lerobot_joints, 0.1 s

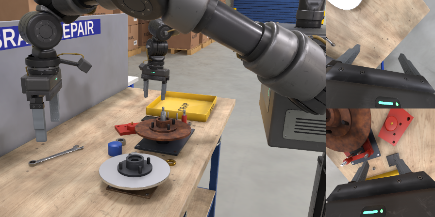R joints 111 48 -121 90 -72 16 -126, 548 -414 146, 2 6 -100, 97 -22 1, 70. L joints 123 23 -131 72 -74 37 149, 620 312 271, 0 0 -100, -27 96 0, 110. Torso joints 733. Base. Camera 234 946 544, 19 -93 -31, -98 -21 3
{"right_j1.pos": 110.9, "right_j2.pos": 48.5, "right_j3.pos": -120.7, "right_j4.pos": 90.5, "right_j5.pos": -71.9, "right_j6.pos": 15.5, "right_j7.pos": -126.3, "right_grip.pos": 64, "left_j1.pos": 122.6, "left_j2.pos": 22.9, "left_j3.pos": -131.1, "left_j4.pos": 71.8, "left_j5.pos": -73.9, "left_j6.pos": 36.8, "left_j7.pos": 149.0, "left_grip.pos": 100, "t1.pos": 733.2, "forward.pos": 0.0, "left.pos": 0.0, "turn_left.pos": 0.0}

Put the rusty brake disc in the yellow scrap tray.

{"right_j1.pos": 112.9, "right_j2.pos": 48.6, "right_j3.pos": -117.5, "right_j4.pos": 100.2, "right_j5.pos": -72.2, "right_j6.pos": 15.6, "right_j7.pos": -113.9, "right_grip.pos": 64, "left_j1.pos": 122.6, "left_j2.pos": 23.0, "left_j3.pos": -131.1, "left_j4.pos": 71.8, "left_j5.pos": -73.8, "left_j6.pos": 36.7, "left_j7.pos": 149.0, "left_grip.pos": 100, "t1.pos": 733.9, "forward.pos": 0.1, "left.pos": 0.0, "turn_left.pos": 0.0}
